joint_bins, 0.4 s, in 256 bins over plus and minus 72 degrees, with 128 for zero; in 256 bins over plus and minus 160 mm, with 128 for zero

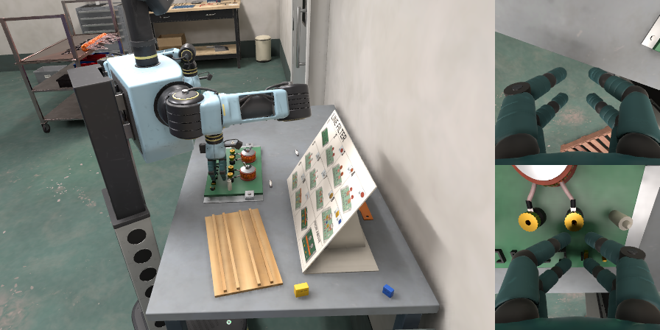R joints 88 13 -114 132 -109 74 61, 213 -12 47, 1 -1 -100, -48 -88 0, 15, tips 19 -15 131, 19 16 132, -19 15 131, -19 -16 131. L joints 118 111 -117 134 -97 96 -75, 298 405 148, 0 0 -100, -16 -99 0, 25, tips 19 20 131, 19 -20 131, -19 -20 131, -19 20 131. Torso joints 749. Base. Camera -151 -980 713, 38 76 -53, 88 -47 -6

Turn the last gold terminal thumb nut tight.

129 128 130 120 133 127 119 32 128 128 128 128 128 128 128 128 128 128 128 128 128 129 128 128 128 128 127 56 128 128 128 128 128 128 128 128 128 128 128 128 128 128 128 128
